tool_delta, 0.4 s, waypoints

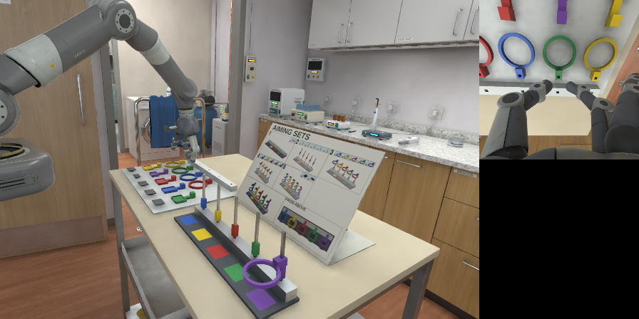R -198 357 1199, 7 99 7, -54 -3 84, 25, tips 0 -25 176, 30 122 159, 0 23 178, -30 125 157. Base. Camera 431, 1 29 96, 100 -5 0

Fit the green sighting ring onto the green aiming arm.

R501500528500500500501t500501500i500503497m500500500r500500500 B500500500
